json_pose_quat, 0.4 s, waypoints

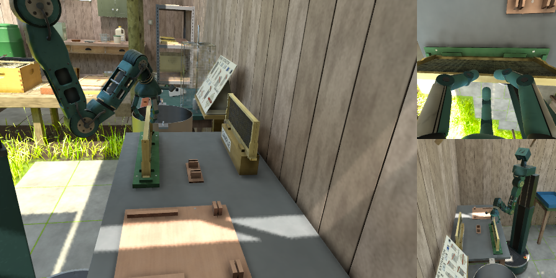R 429 22 181, 5 7 -100, -90 -43 -8, 35, tips 0 -25 152, 22 13 153, -23 13 152. Base. Camera -162 -922 554, 65 66 -38, 73 -68 5
{"arm": {"position": [0.429, 0.022, 0.181], "rotation": [0.044, -0.846, 0.532, -0.004], "gripper": 0.035, "thumb": [0.000, -0.025, 0.152], "index": [0.022, 0.013, 0.153], "middle": [-0.023, 0.013, 0.152]}, "base": [0.000, 0.000, 0.000]}

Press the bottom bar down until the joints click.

{"arm": {"position": [0.387, -0.031, 0.188], "rotation": [0.019, -0.846, 0.534, -0.008], "gripper": 0.019, "thumb": [0.000, -0.017, 0.152], "index": [0.014, 0.008, 0.153], "middle": [-0.016, 0.010, 0.152]}}
